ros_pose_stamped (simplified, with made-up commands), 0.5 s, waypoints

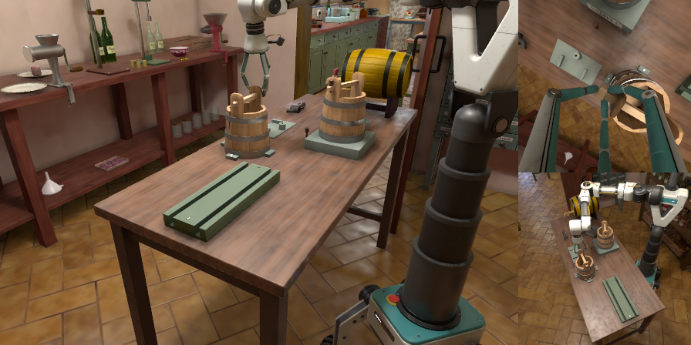R 406 -555 188, -10 -9 -99, 72 68 -13, 21, tips 0 -21 200, 13 7 200, -14 7 200. Base. Camera 749 685 517, -24 -86 -45, -96 26 0
pose: {position: {x: 0.4056, y: -0.5546, z: 0.1884}, orientation: {x: -0.395, y: -0.916, z: 0.060, w: 0.030}}
gripper: {position: 0.0214}
thumb: {thumb_x: 0.0000, thumb_y: -0.0206, thumb_z: 0.1998}
index: {index_x: 0.0134, index_y: 0.0073, index_z: 0.1995}
middle: {middle_x: -0.0136, middle_y: 0.0074, middle_z: 0.1995}
base: {forward: 0.0000, left: 0.0000, turn_left: 0.000}

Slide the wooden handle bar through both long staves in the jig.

pose: {position: {x: 0.4041, y: -0.5561, z: 0.1853}, orientation: {x: -0.395, y: -0.916, z: 0.060, w: 0.030}}
gripper: {position: 0.0515}
thumb: {thumb_x: 0.0000, thumb_y: -0.0350, thumb_z: 0.1998}
index: {index_x: 0.0289, index_y: 0.0163, index_z: 0.1996}
middle: {middle_x: -0.0291, middle_y: 0.0164, middle_z: 0.1996}
